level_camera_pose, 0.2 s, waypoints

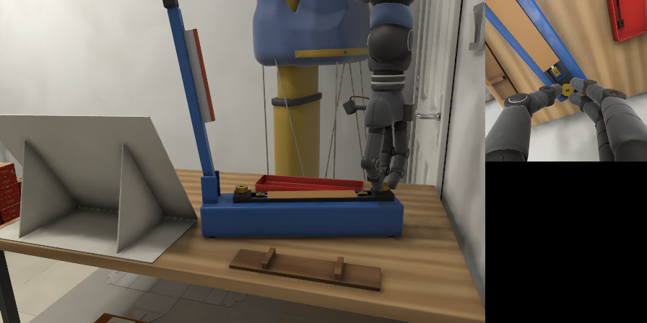R 269 247 714, 0 100 0, 69 0 72, 12, tips 0 -18 176, 15 17 178, -15 15 177. Base. Camera 356, -1 27 96, 100 4 0
R567562428500600500569500572012t500500500i500500500m500500500 B500500500

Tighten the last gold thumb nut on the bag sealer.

R567562429500600500592500538000t500513495i500491497m500494498
